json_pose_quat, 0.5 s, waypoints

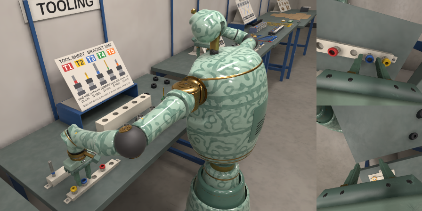R 370 -459 1069, 1 1 -100, 100 -4 1, 54. L 351 563 863, 1 0 -100, 0 100 0, 38. Base. Camera -358 976 1602, 53 -69 -48, -80 -59 -4
{"right": {"position": [0.370, -0.459, 1.069], "rotation": [0.001, 0.723, 0.691, 0.005], "gripper": 0.054}, "left": {"position": [0.351, 0.563, 0.863], "rotation": [0.004, 0.001, 1.000, 0.001], "gripper": 0.038}, "base": [0.000, 0.000, 0.000]}

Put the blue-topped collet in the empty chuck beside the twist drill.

{"right": {"position": [0.371, -0.459, 1.068]}, "left": {"position": [0.351, 0.564, 0.876], "gripper": 0.000}}
